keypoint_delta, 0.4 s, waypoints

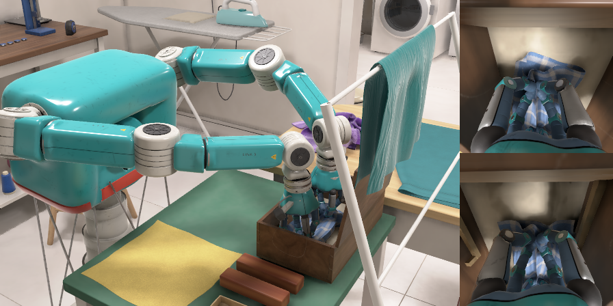R 154 712 1025, 10 99 -5, -20 7 98, 5, tips 0 -11 118, 10 0 118, 0 8 123, -8 0 123. L 223 713 1132, -1 100 -1, 98 1 21, 2, tips 0 8 120, 9 0 115, 0 -7 121, -8 0 121. Base. Camera 737, -1 44 90, 100 1 0

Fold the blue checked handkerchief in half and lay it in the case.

R499504494507497447485503558t500471505i531500505m500533500r468500500 L503503504558500513442499488t500532503i532500508m500467502r467500502 B500500500
